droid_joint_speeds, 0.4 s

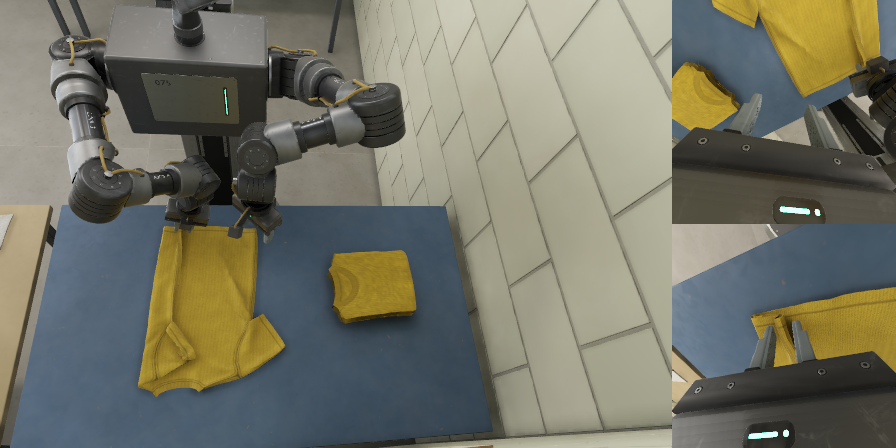R joints 96 -12 -119 119 -72 1 42, 321 -58 841, 0 -26 -97, 6 96 -26, 24. L joints 127 23 -110 120 -69 27 141, 442 155 1081, 0 0 -100, -71 -70 0, 60. Torso joints 724. Base. Camera 926 159 2075, -44 17 -88, 7 99 15

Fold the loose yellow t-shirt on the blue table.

[0.16, 0.22, 0.18, 0.25, 0.13, -0.04, 0.22, 0.78, -0.05, -0.01, -0.07, -0.08, 0.02, -0.05, -0.59, 0.46, 0.003, 0.000, 0.000, 0.000]
